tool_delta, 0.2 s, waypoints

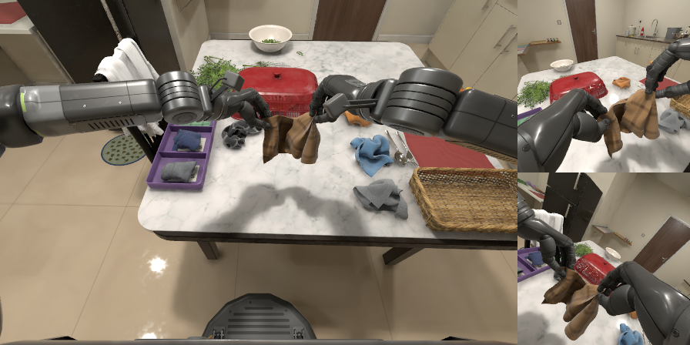R 128 326 396, -22 93 29, -19 -34 92, 0, tips 14 42 122, 21 58 125, 4 56 124, -13 57 122, -28 58 110. L 19 376 422, 60 80 -7, -26 11 -96, 0, tips 16 -46 121, 22 -58 125, 4 -53 124, -12 -51 121, -28 -53 109. Base. Head 0 52. Camera 642, 0 80 60, 100 0 0

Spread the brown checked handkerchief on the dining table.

R493498507503504500518t501487503i499504500m500506501r500505500l500505499 L503507485504492501500t502480490i498518493m500506497r500499500l500499500 B500500500 E499499
